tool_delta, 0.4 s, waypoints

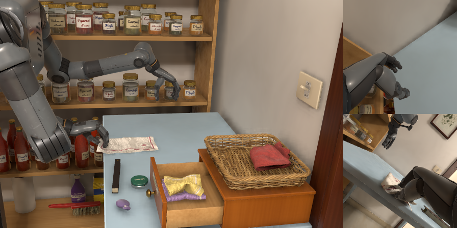R -234 607 1250, 56 81 14, 78 -58 22, 0, tips 17 37 125, 24 52 125, 6 51 126, -13 48 121. L -2 504 1508, 0 100 -1, -96 -1 -28, 62, tips 17 -7 123, 27 -86 124, 6 -86 125, -16 -86 121. Base. Camera 630, 1 36 93, 100 -4 0

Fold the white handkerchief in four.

R500504496504500500500t501516494i499490496m500495497r500500500 L500500500500500500499t500500500i500500500m500500500r500500500 B500500500
